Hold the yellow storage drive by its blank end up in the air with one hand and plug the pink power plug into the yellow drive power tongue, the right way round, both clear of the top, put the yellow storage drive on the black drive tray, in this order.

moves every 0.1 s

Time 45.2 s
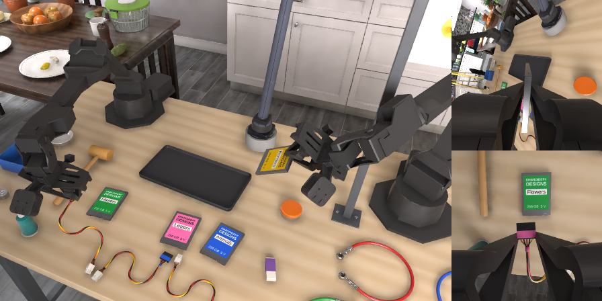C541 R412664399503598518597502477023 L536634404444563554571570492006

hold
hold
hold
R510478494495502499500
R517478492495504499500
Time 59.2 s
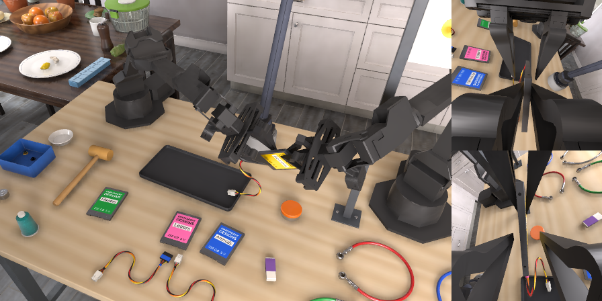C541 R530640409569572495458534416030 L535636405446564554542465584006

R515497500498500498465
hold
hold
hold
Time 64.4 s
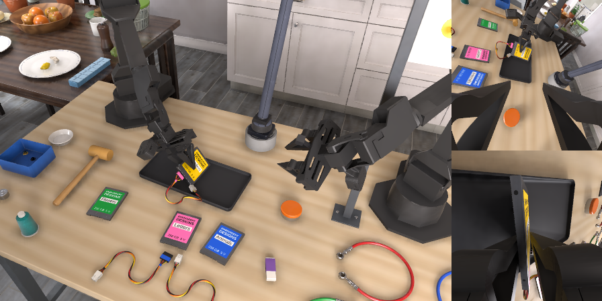C541 R480681442550582471573443463014 L535636405446564554542465584043

R503486495497500498522
R501486496
R498489497497500499518
R495496498498501500500
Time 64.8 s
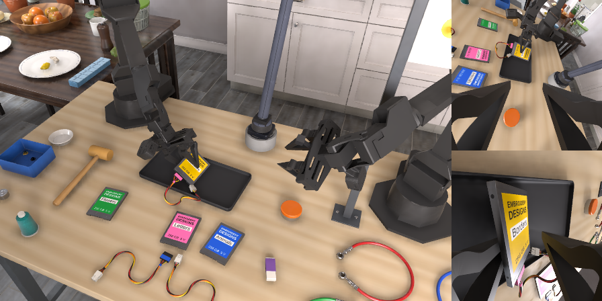C541 R480680442550582471573442463044 L535636405446564554542465584043

R492502500499501500500
R488502502
R484499504498500499500
R483496505
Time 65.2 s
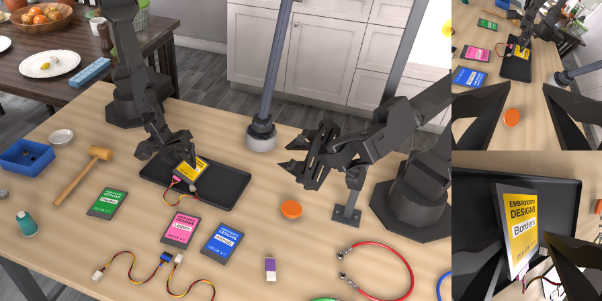C541 R477683444549582472574443464045 L535636405446564554542465584043

R484493505497501498500
R486491504
R487491504
R489490503
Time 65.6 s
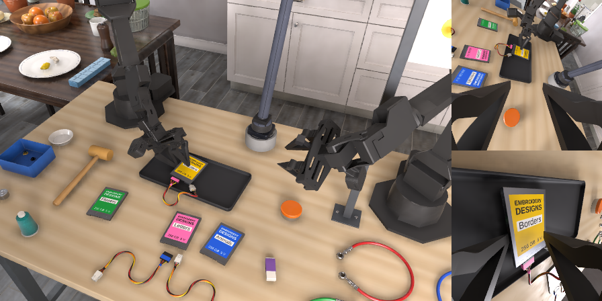C541 R472683446550582471573443464045 L535636405446564554542465584043

R490489502499501499500
hold
hold
R497492498498501499500
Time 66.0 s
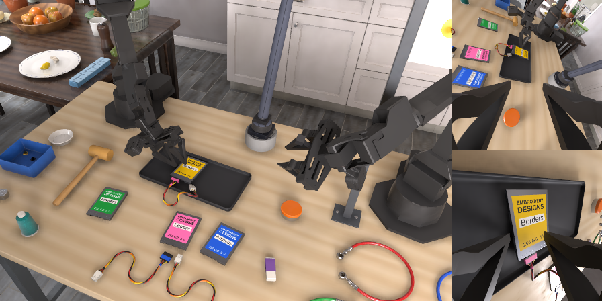C541 R471682447550582472573443464045 L535636405446564554542465584043

hold
hold
R497486498
R495478499
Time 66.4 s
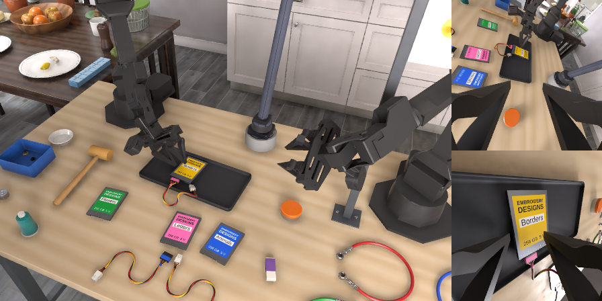C541 R470681447550582472573443463045 L535636405446564554542465584043

R492468499497501499500
R489459499
R485452500496500499500
R482446501
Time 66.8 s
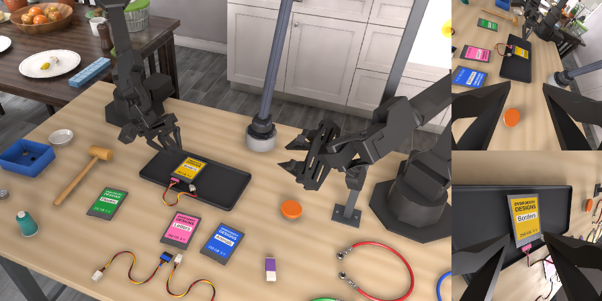C541 R467671450550582472573443463045 L535636405446564554542465584043

R479444503
R479444504496501500500
R480448504
R483453504
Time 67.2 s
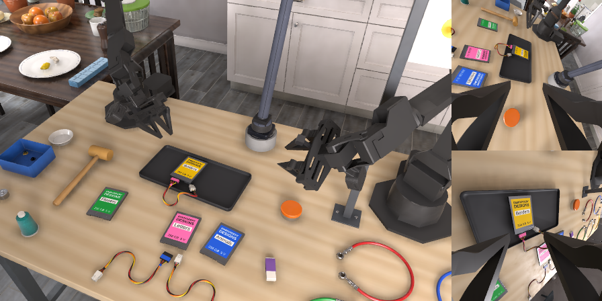C541 R461658453550582471573443463045 L535636405446564554542465584043

R488465501
hold
hold
R499487495
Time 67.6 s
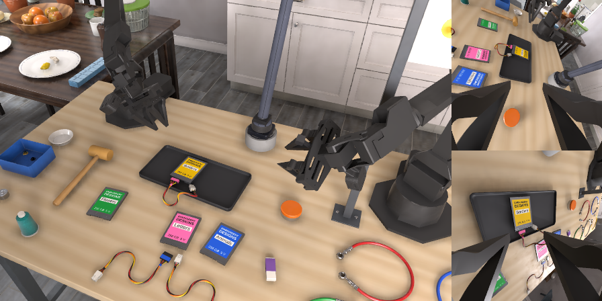C541 R458653454549582471573443463045 L535636405446564554542465584043

hold
hold
hold
hold
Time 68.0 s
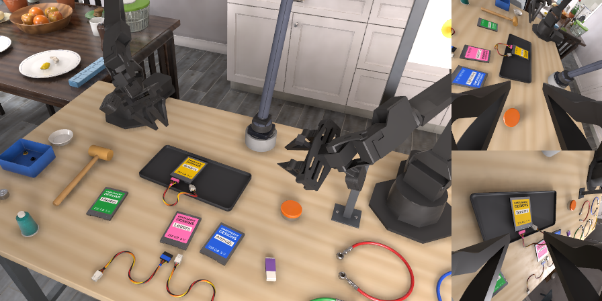C541 R458653454549582471573443463045 L535636405446564554542465584043

hold
hold
hold
hold
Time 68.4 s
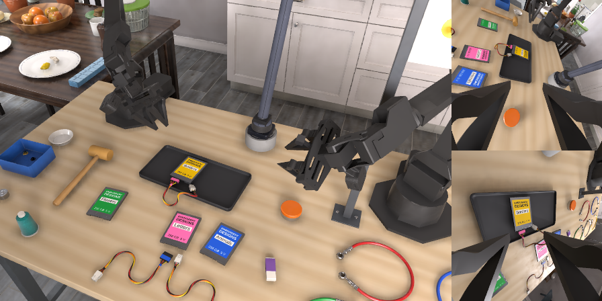C541 R458653454549582471573443463045 L535636405446564554542465584043

done
